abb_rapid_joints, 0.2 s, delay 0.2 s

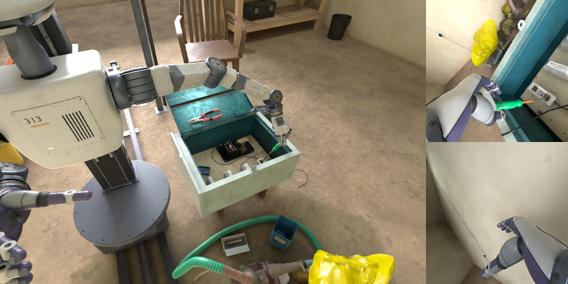R joints 133 21 -128 133 -8 -80 -154, 498 53 923, 46 89 1, 80 -43 41, 96, tips 15 -12 123, 21 106 124, 4 106 125, -13 107 122, -28 104 102. L joints -61 60 37 46 -40 50 67, 112 810 406, -1 27 -96, -97 22 7, 36, tips 15 -22 125, 24 -72 125, 7 -73 126, -10 -40 66, -21 -39 60. Torso joints 350. Base. Camera 702 199 1200, -65 27 -71, 41 91 -2
T_ROB_R: MoveAbsJ [132.6,20.6,-128.4,133.3,-7.7,-80.2,-154.2], vmax, fine, tool0;
T_ROB_R: g_MoveTo 96.0;
T_ROB_R: Set_thumb [15.0,-12.0,123.1];
T_ROB_R: Set_index [21.1,105.6,124.2];
T_ROB_R: Set_middle [4.0,106.3,125.3];
T_ROB_R: Set_ring [-12.5,106.7,121.6];
T_ROB_R: Set_little [-28.1,104.4,102.2];
T_ROB_L: MoveAbsJ [-60.9,59.6,37.5,46.2,-39.9,50.2,67.2], vmax, fine, tool0;
T_ROB_L: g_MoveTo 35.8;
T_ROB_L: Set_thumb [14.7,-21.5,124.6];
T_ROB_L: Set_index [23.6,-72.0,125.3];
T_ROB_L: Set_middle [6.6,-72.5,125.5];
T_ROB_L: Set_ring [-9.7,-40.5,65.9];
T_ROB_L: Set_little [-21.2,-38.6,59.8];
Set_torso [350.0];
Set_base [0.0,0.0,0.0];

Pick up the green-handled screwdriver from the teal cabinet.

T_ROB_L: MoveAbsJ [-49.0,60.7,30.0,35.2,-40.3,54.7,62.6], vmax, fine, tool0;
T_ROB_L: g_MoveTo 35.6;
T_ROB_L: Set_thumb [14.9,-21.7,125.0];
T_ROB_L: Set_index [23.6,-72.2,126.2];
T_ROB_L: Set_middle [6.5,-71.9,125.5];
T_ROB_L: Set_ring [-9.7,-40.5,66.0];
T_ROB_L: Set_little [-20.7,-38.6,60.0];
